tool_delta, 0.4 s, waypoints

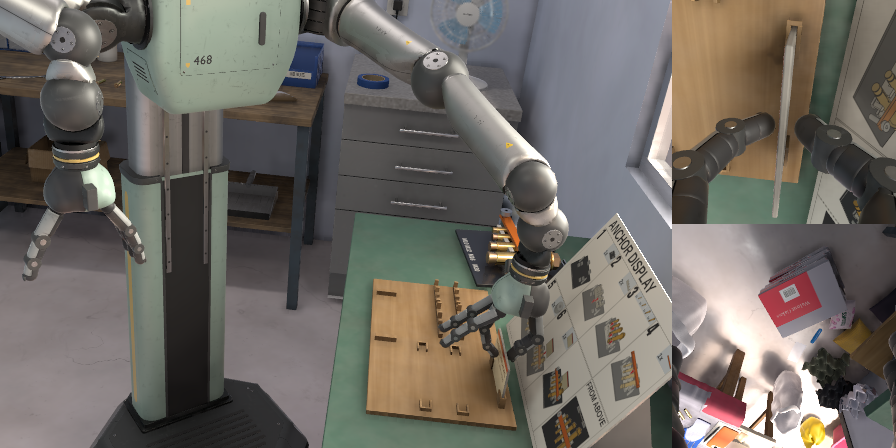R -318 541 935, 0 100 0, 82 0 57, 126, tips 0 -75 145, 23 74 147, 0 74 147, -23 74 147. L 341 714 1026, -8 100 1, 99 8 -7, 12, tips 0 16 145, 23 -102 130, 0 -13 146, -23 -102 129. Camera 788, 4 44 90, 100 -8 0

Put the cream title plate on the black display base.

R500500500500500501500 L500500500499500501488t500493500i500500500m500509500r500500500
